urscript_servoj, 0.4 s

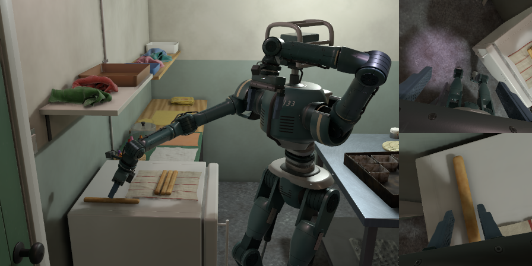R joints 69 23 -67 44 42 -71 63, 691 -325 49, 36 -30 -88, -65 -76 -1, 40. L joints 154 38 -111 109 -46 92 -116, 344 142 432, 17 0 -99, 0 -100 0, 110. Torso joints 436. Base. Camera 1245 1020 773, -56 -76 -32, -81 59 0
servoj([1.2043, 0.4067, -1.1716, 0.7658, 0.7311, -1.2455, 1.1046]) # right
rq_move(161) # right
servoj([2.6857, 0.6574, -1.9341, 1.8952, -0.8091, 1.6079, -2.0278]) # left
rq_move(0) # left
set_torso([0.436])
set_base([0.000, 0.000, 0.0000])

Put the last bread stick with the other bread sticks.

servoj([1.1804, 0.3648, -1.1683, 0.6673, 0.7203, -1.1714, 1.0809]) # right
set_base([0.000, 0.000, -0.0001])
